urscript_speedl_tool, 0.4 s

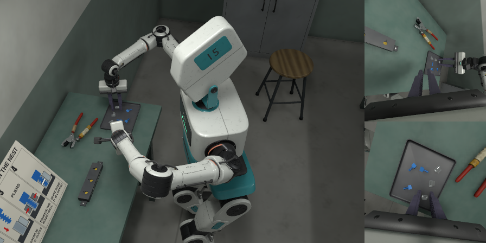R -304 1382 1316, 0 100 0, -100 0 -8, 28. L -256 1258 1035, -21 71 68, -21 -71 67, 16. Base. Camera 1403, 1 75 66, 100 -2 0

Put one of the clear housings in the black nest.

speedl(in_tool([-0.001, 0.001, 0.003, 0.00, 0.00, 0.00]), a=5) # right
rq_move(255) # right
speedl(in_tool([0.000, 0.000, 0.000, 0.00, 0.00, 0.00]), a=5) # left
rq_move(224) # left
set_base([0.000, 0.000, 0.000])
